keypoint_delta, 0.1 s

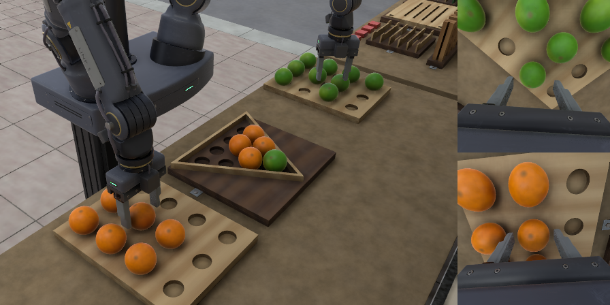R -155 644 686, 0 100 0, 60 0 80, 69. L 328 604 1244, 0 100 0, 100 0 6, 70. Base. Camera 701, 2 58 81, 100 -3 0

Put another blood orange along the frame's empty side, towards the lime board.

R499508501501499499501499499 L500500500 B500500500
